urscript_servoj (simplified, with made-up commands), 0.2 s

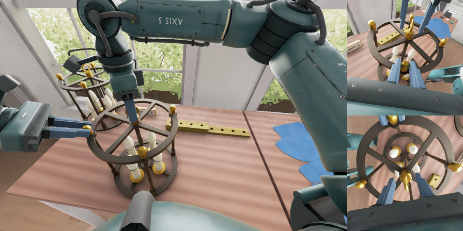R joints 113 8 -91 88 -67 93 -21, 403 39 295, 0 0 -100, 98 21 0, 47. L joints 102 81 -99 125 -42 46 -54, 382 160 272, 16 -85 -50, -98 -19 -1, 20. Torso joints 381. Base. Camera 112 -18 517, 74 -16 -66, -21 -98 0
right: servoj([1.9772, 0.1426, -1.5828, 1.5393, -1.1731, 1.6245, -0.3721])
right: rq_move(147)
left: servoj([1.7843, 1.4101, -1.7294, 2.1798, -0.7395, 0.7971, -0.9410])
left: rq_move(208)
set_torso([0.381])
set_base([0.000, 0.000, 0.0000])

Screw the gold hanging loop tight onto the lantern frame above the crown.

right: servoj([2.0090, 0.1408, -1.6183, 1.5380, -1.1422, 1.5985, -0.1052])
right: rq_move(233)
left: servoj([1.7861, 1.4110, -1.7283, 2.1791, -0.7380, 0.8007, -0.9391])
left: rq_move(218)
set_base([0.000, 0.000, 0.0002])
